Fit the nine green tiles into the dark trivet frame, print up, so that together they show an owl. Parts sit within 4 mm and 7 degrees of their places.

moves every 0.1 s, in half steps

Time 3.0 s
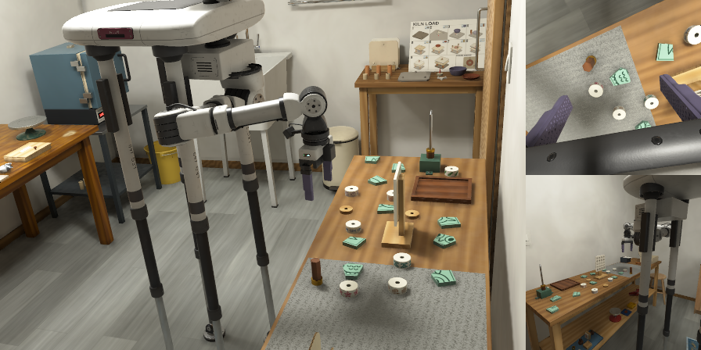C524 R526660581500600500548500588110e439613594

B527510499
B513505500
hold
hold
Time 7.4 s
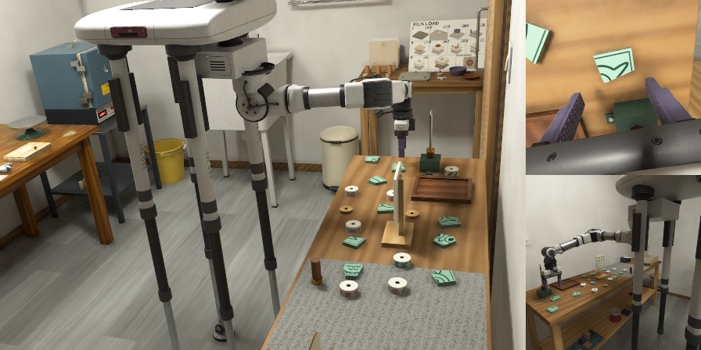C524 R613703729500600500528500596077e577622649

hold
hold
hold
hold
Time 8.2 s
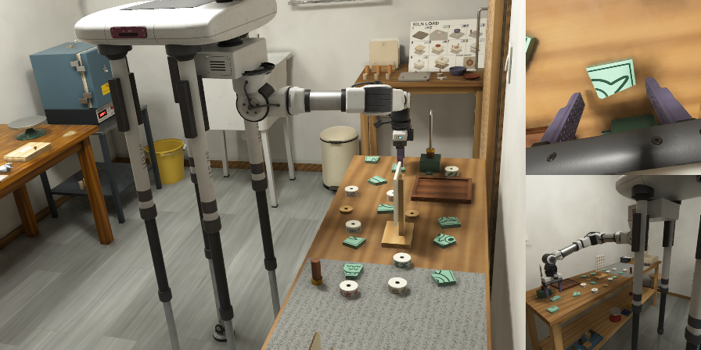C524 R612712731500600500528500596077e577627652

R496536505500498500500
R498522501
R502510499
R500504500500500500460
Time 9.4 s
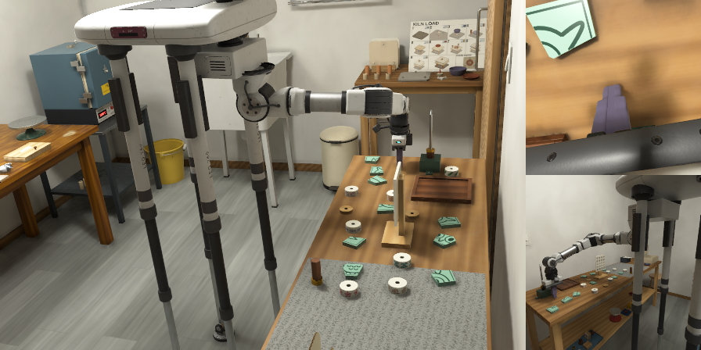C524 R611716732500600500527500596000e577630653

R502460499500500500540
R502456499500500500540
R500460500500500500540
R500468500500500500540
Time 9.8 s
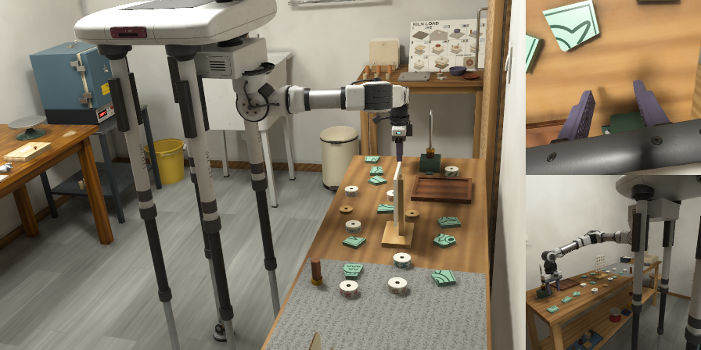C524 R611708731500600500527500596049e577625651

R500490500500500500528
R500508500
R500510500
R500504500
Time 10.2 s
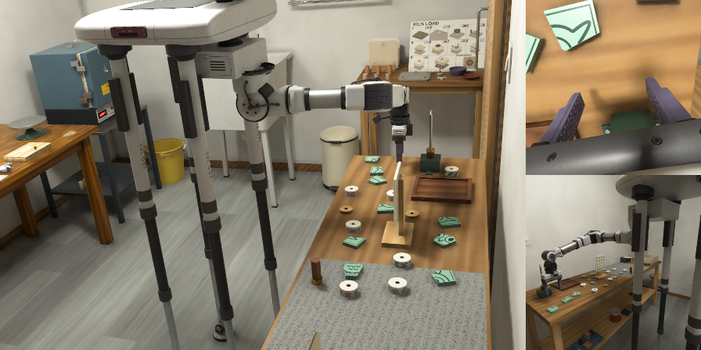C524 R611708731500600500527500596077e577624651

hold
hold
R486492499500500500490
R466484497
R439486494
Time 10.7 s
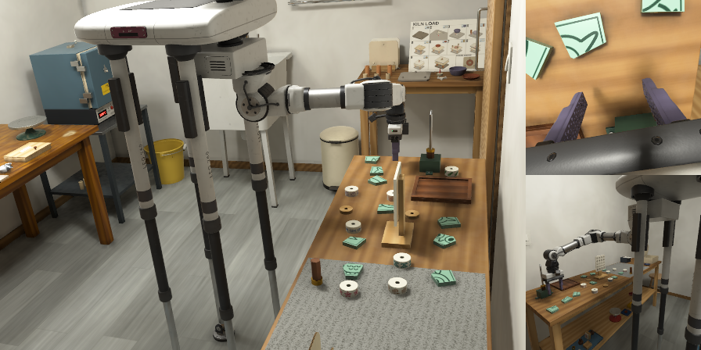C524 R606706731500600500527500596067e577623650

R421494491
R423500491
R440504493
R468510498
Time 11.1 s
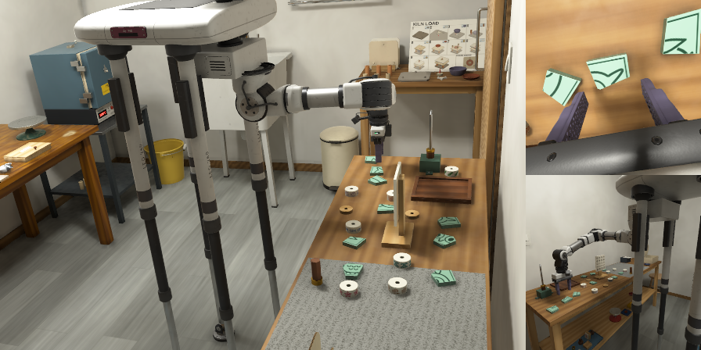C524 R592706729500600500527500596067e575621645

R490514499
R498512501
hold
R500500500
hold
R500502500
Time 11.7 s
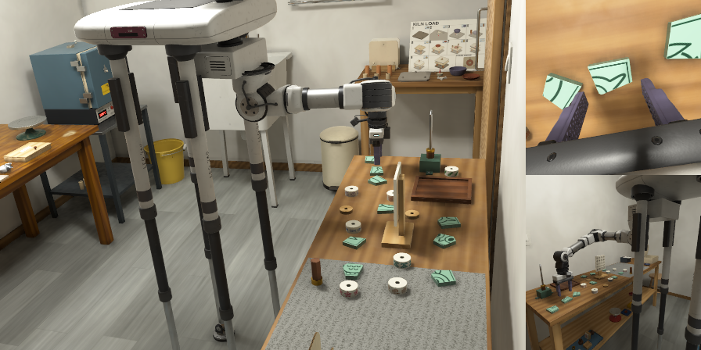C524 R591708729500600500527500596067e575622645

R500518500
R501534497
R501542497
R500538500
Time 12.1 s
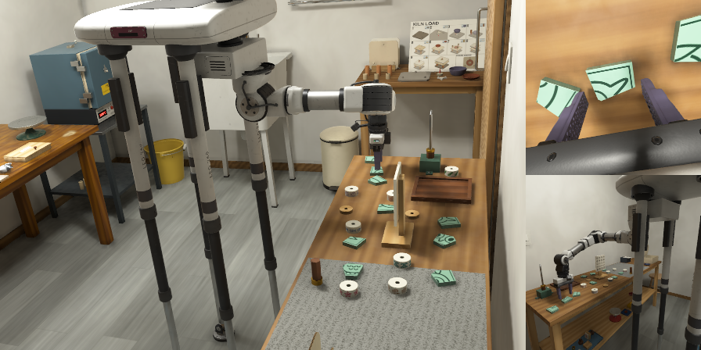C524 R591713729500600500527500596067e576625645

R498528501
R500516500
hold
R500502500499500498460
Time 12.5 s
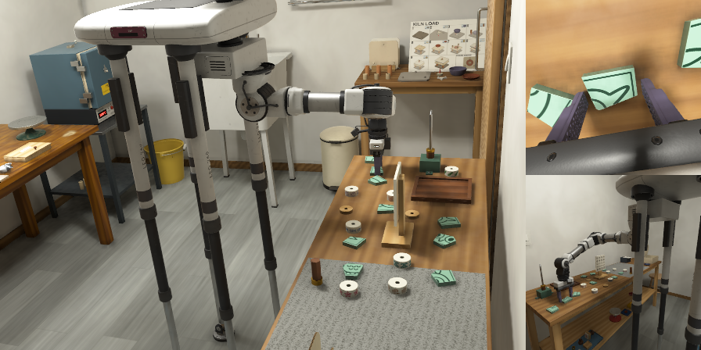C524 R591718729500600500527500596067e576627646

R497502499499500498460
R497500499500500500460
hold
R500500500
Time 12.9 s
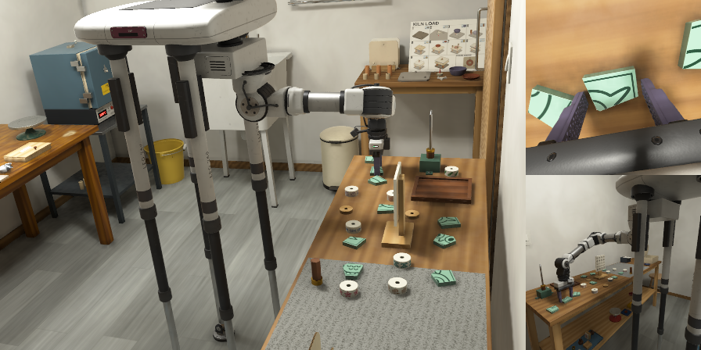C524 R591718729500600500527500596067e576627646

hold
R500500500500500500460
R500500500500500500490
R500500500500500500490
R500500500500500500490
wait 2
R500488500
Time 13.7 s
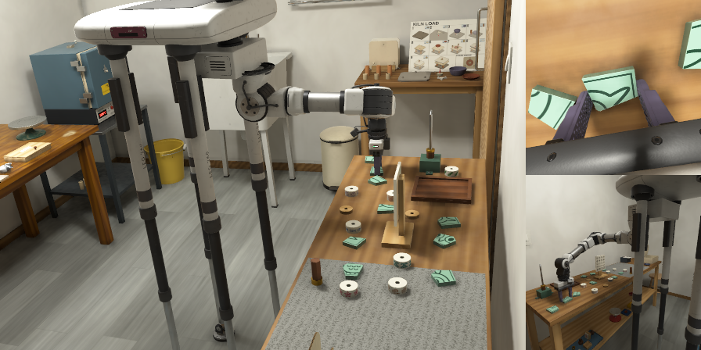C524 R591718729500600500527500596056e576627646

R502470499500502500500
R507448492500512500500
R513436479500524500500
R534442450500544500500
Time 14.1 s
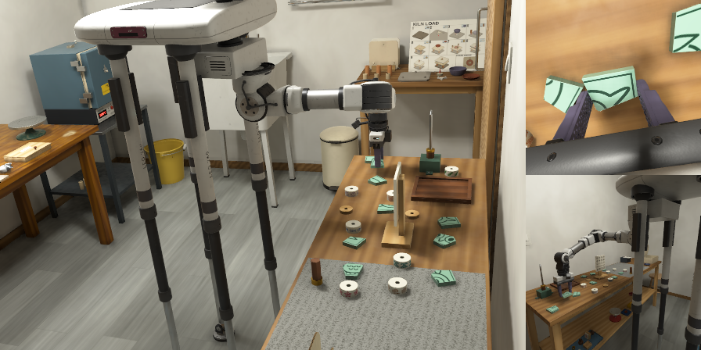C524 R592708727500600500536500593056e575621643

R553456425500560500500
R570476413500566500500
R576492412500568500500
R583500417500568500500
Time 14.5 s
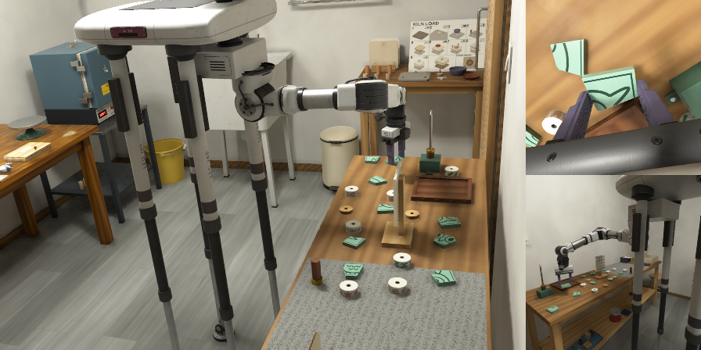C524 R606702709500600500575500566056e569618631

R589500423500568500500
R595500428499568498500
R598502434499568498500
R601502443499566498500
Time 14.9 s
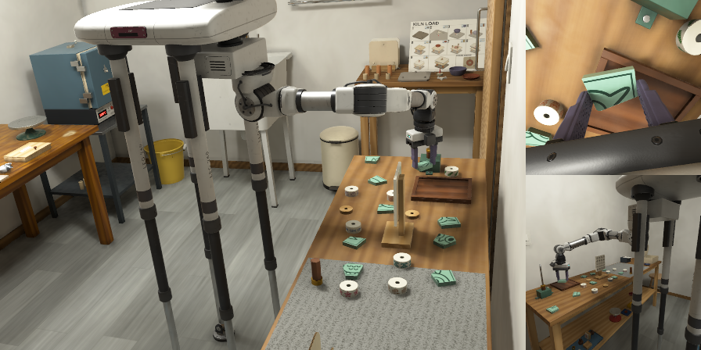C524 R626702693500600500598500521056e568620628

R602502452500566500500
R593508462499560498500
R578520471499548498500
R551530484499530498500
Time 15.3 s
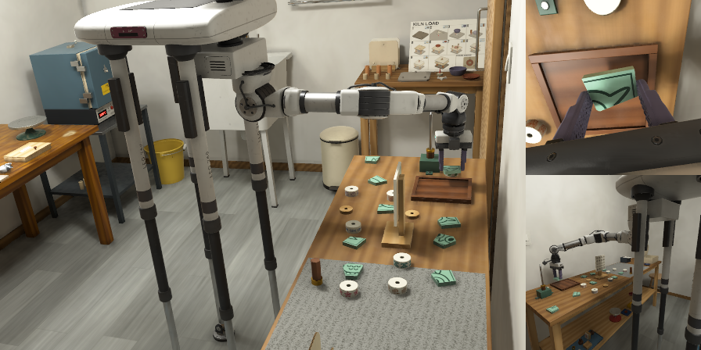C524 R647704684500600500597501477056e573625637

R525536495499516498500
R510528501
R503518501
R501508502
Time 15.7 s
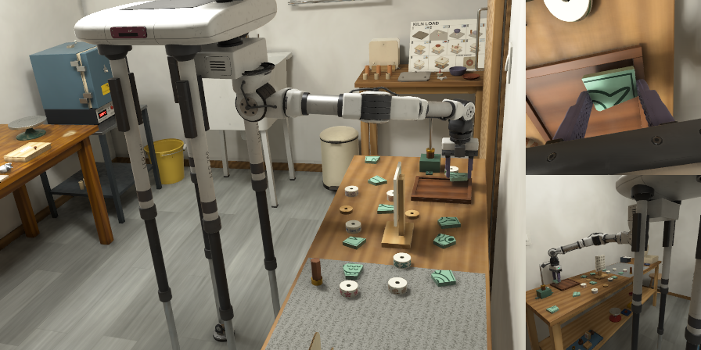C524 R650710683500600500595500469056e574629640

hold
hold
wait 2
R500500500
R501504502
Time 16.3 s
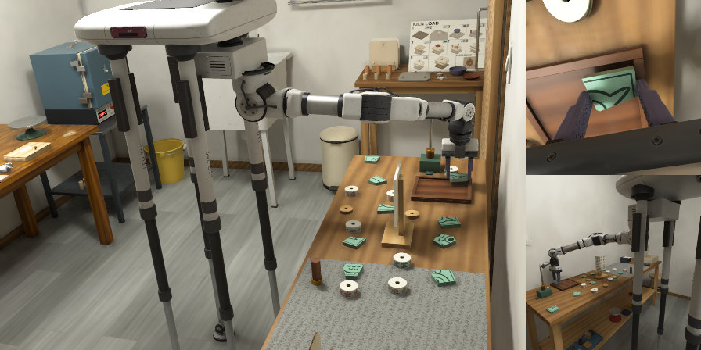C524 R650711684500600500595500470056e574629641

R501508502
R504510502
R504510502
R501510502
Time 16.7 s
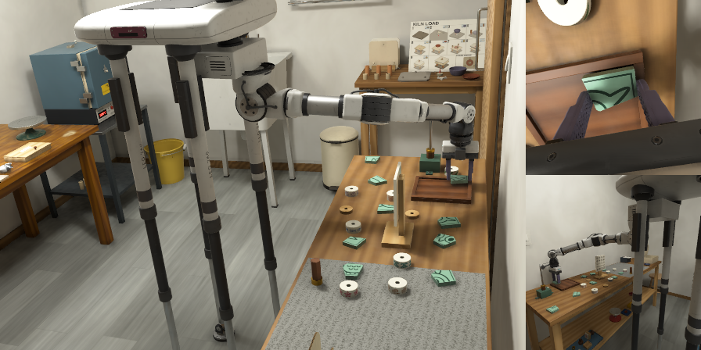C524 R651713684500600500595500470056e574630642

R500508500
R500508500
R500508500
R500506500
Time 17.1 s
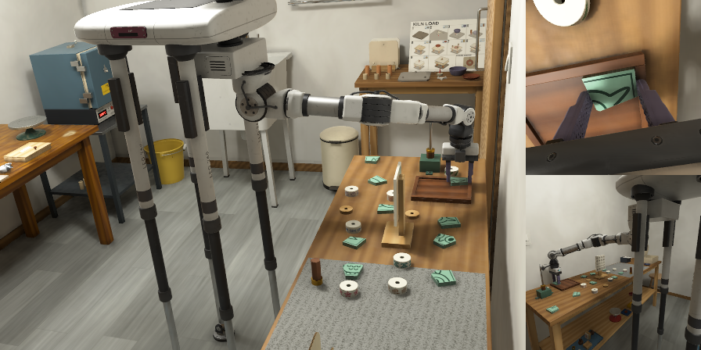C524 R651715684500600500595500470056e574631642

R499504498500500500510
R500502500500502500507
hold
hold
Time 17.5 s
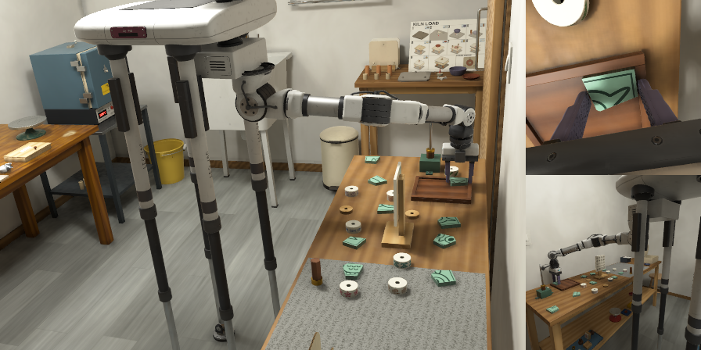C524 R651715684500600500595500469065e574632642

hold
hold
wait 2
R500486500
R499468498500500500509
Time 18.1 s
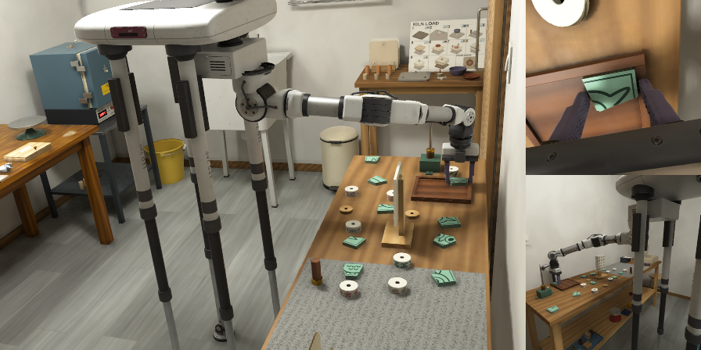C524 R651715684500600500595500469063e574631642

R496444498500506500500
R489426497500514500500
R473406493500530500500
R454398488500548500500
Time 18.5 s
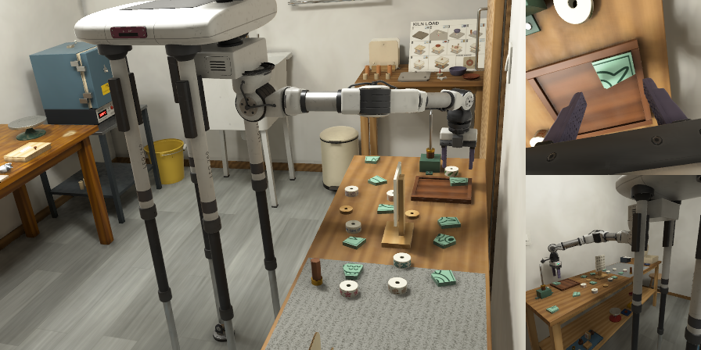C524 R648699683500600500591500458072e572621636

R431406480500560500500
R412422472500564500500
R401442465500564500500e437426423
R395458459501564502500
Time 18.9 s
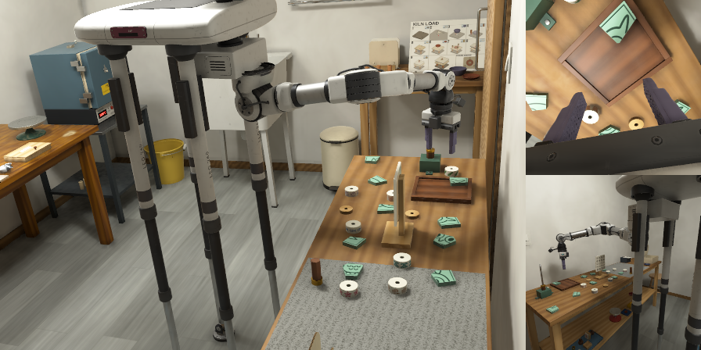C524 R630682678501600500563499422072e561605621

R389472453501564502500
R388482447501564502500
R391492441501566502500e411486422
R394496437500566500500e406504423
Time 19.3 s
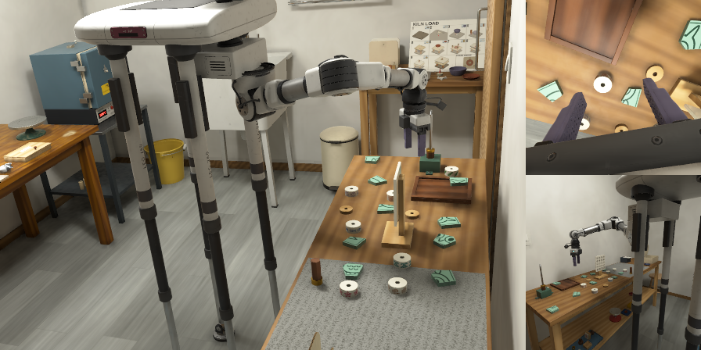C524 R609677668501600500526499403072e543596605

R397500430500564500500e397514423
R401500426501564502500e389504433
R407500420501566502500e384490447
R411500415500566500500e378504453
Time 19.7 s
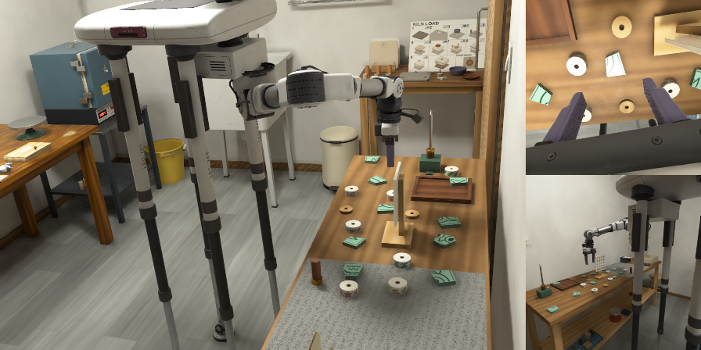C524 R587677653500600500478500403072e520596591

R414500409500564500500e372518459
R420502406501564502500e367510471
R425502403501564502500
R430500400500562500500
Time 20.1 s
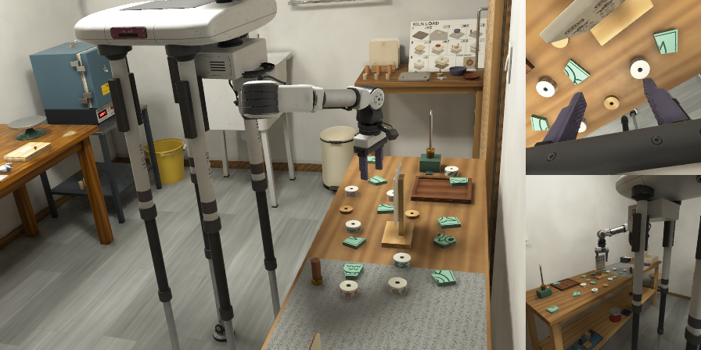C524 R567677631500600500430501429072e491598585

R434498395498562501500
R439500392499564503500
R446506388501564502500
R452512387500564500500
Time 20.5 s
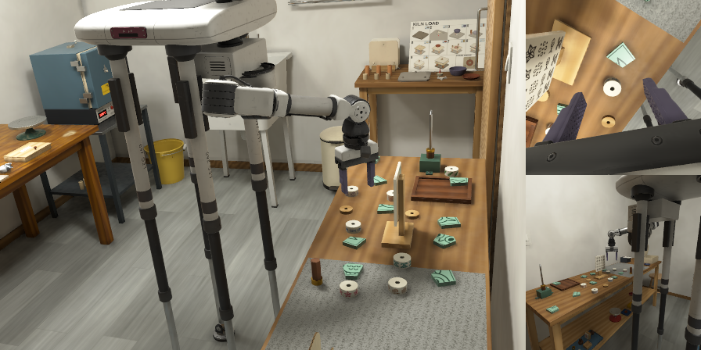C524 R555677611500600500407500464072e468596589

R458520388498564501500
R462532390498562501500
R469552395498562501500e477532497
R476570407500562500500
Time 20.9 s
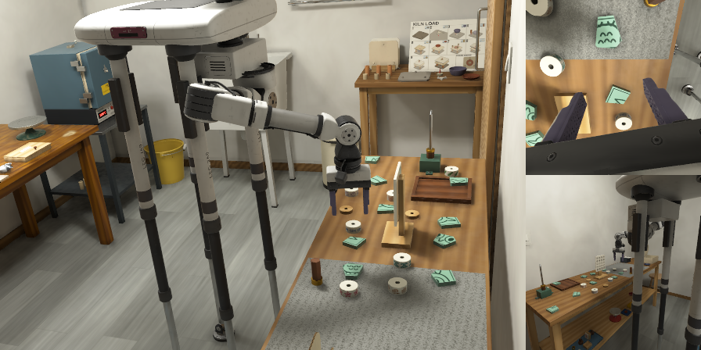C524 R545685584500600500401500517072e459600590

R484584433500552500500
R491588457498538501500
R497576479497522499500
R499558491497510499500
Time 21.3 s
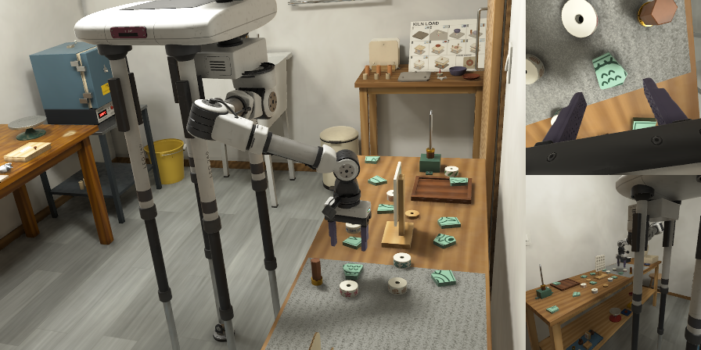C524 R543700573500600501411500545072e460610587

R501538497
R500522500500500500500
R500510500
hold
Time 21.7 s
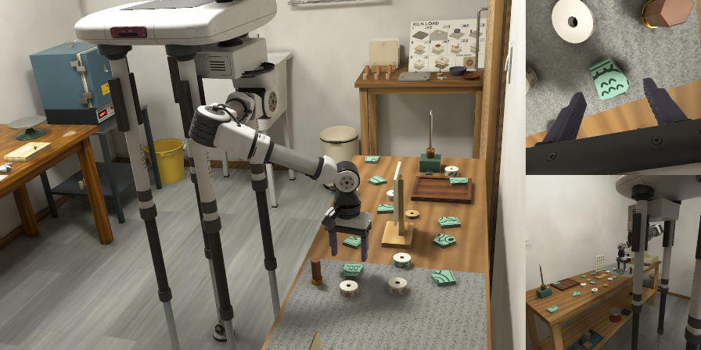C524 R543708572500600500412500547072e461613587

hold
hold
R501518502
R504536502500500500494
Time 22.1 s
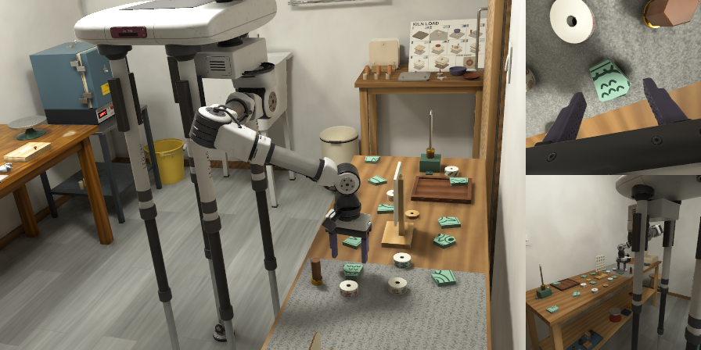C524 R543711573500600500412500547072e461614586

R504542502
R503536501
R501526502
R501516502
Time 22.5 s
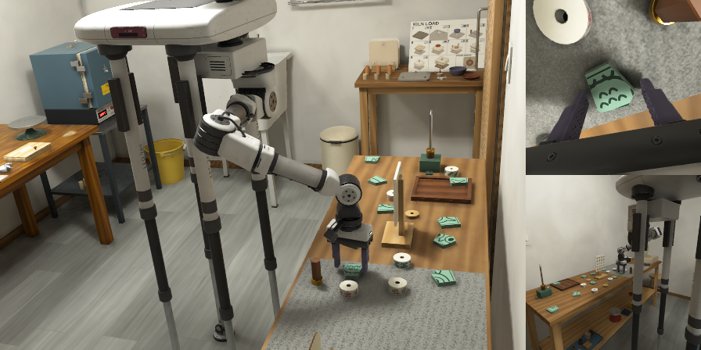C524 R543718573500600500412500547066e463618585

R500508500
R500502500500500500460
R500500500500500500460
R501500502500500500460
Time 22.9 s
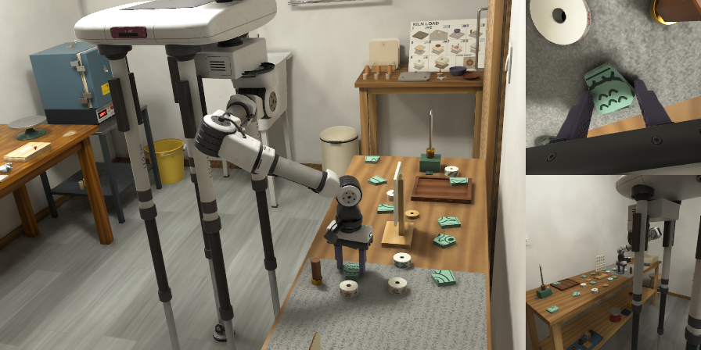C524 R543718573500600500412500547051e464619585

R501500502500500500490
R500500500500500500490
R500500500500500500490
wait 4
R500486500
R500468500500498500500
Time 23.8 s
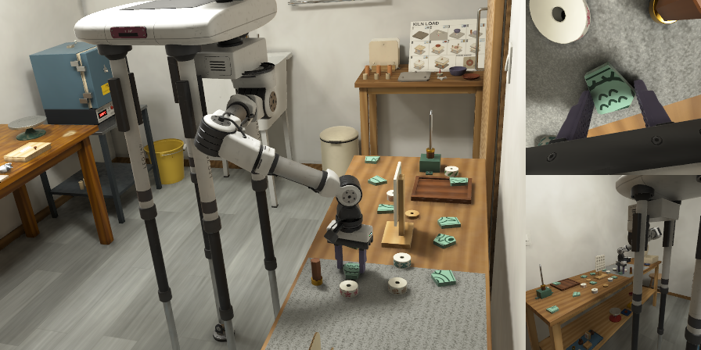C524 R543717573500600500412500547051e464618585

R500444504500490500500
R500426512500478500500
R502410527500454500500
R502406547500430500500
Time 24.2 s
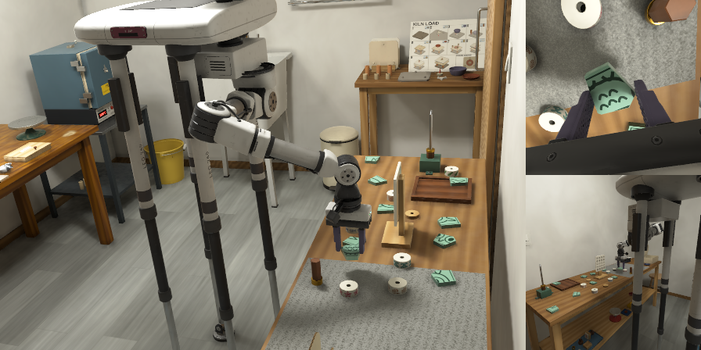C524 R544702576500600500404500530051e461609587

R504416570500416500500e481458516
R506432582501412502500
R510448593501412502500
R516460599502412499500
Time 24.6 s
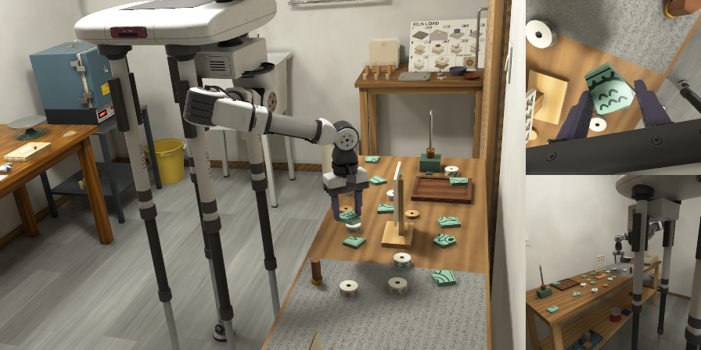C524 R545687593500600499406500466051e459600590

R521472604502412499500
R526482605501412502500
R531490605501412502500
R537496603500412500500
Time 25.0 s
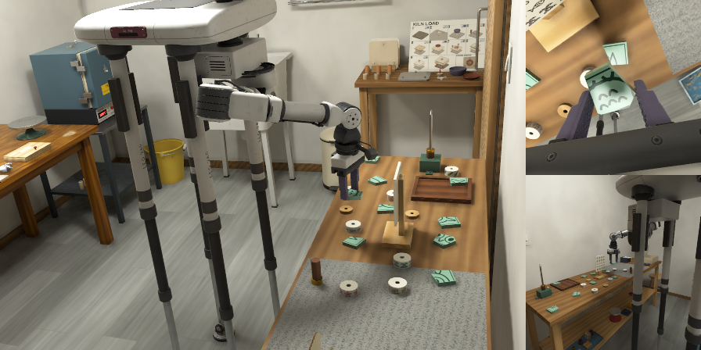C524 R550682616500600499447499415051e468598588

R543498602502412499500
R548500599502414499500
R554502596500414500500
R559500593500412500500e626522501
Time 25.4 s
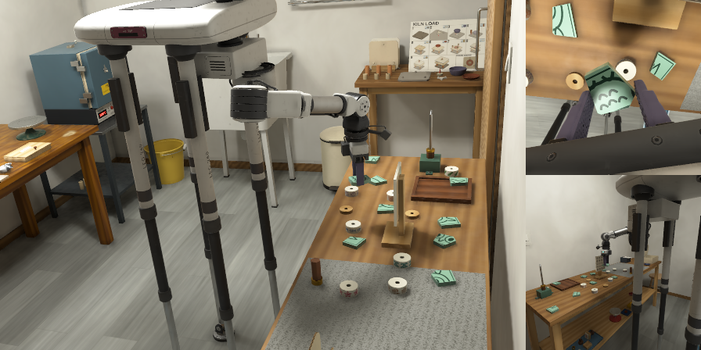C524 R560682638500600499511499401051e491600585

R566500589501412502500
R570500584500414500500
R575500581502414499500
R579500576502412499500
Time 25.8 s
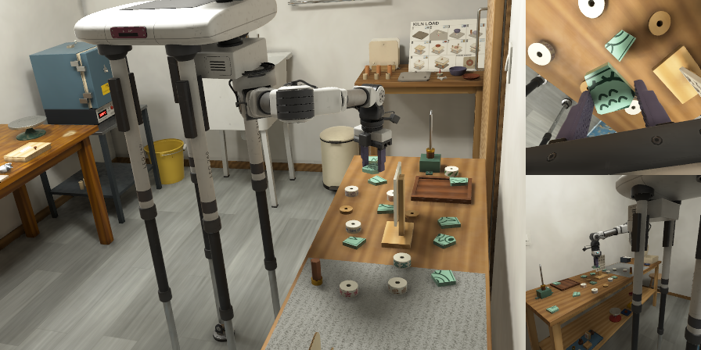C524 R576682656500600500570500428051e519605589

R584500569500412500500
R588502564500412500500
R590504559500412500500
R592510555500412500500
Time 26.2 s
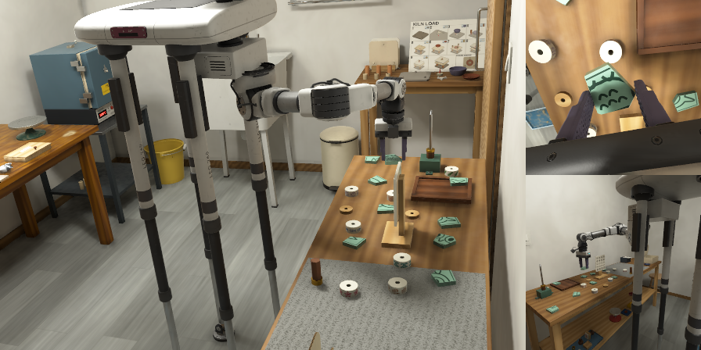C524 R595683670499600500599500487051e541609599

R594520550500412500500
R592532543500412500500
R587548537502412499500
R578564531502414499500
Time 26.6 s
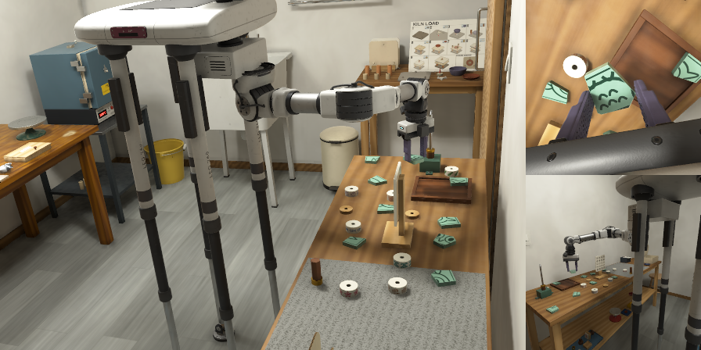C524 R612688679499600500590501543051e557617612

R560576520501426497500
R541580511499442498500
R524568505500466500500
R510552501500484500500
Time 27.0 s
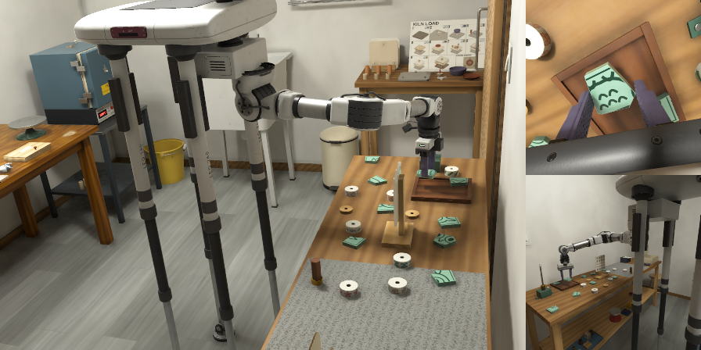C524 R625705684499600500557501582051e564627620

R502534499
R499518498
hold
R500502500
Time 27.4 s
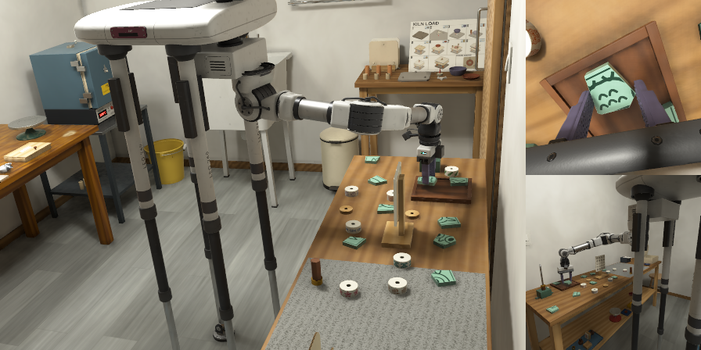C524 R625710683500600500555500583051e564629621

R500500500
hold
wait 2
R498502501
R498506501
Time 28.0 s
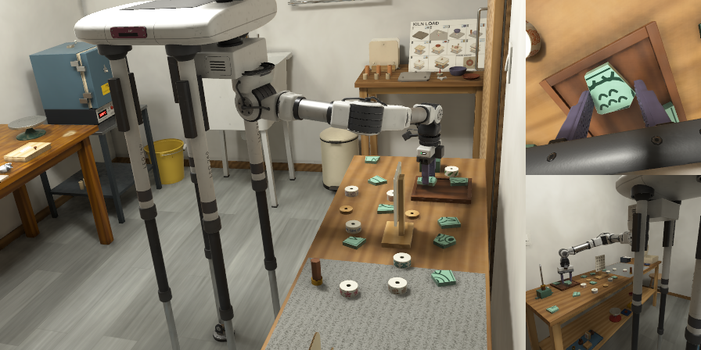C524 R625711684500600500555500583051e564629621

R498510501
R500510500
R500510500
R500510500
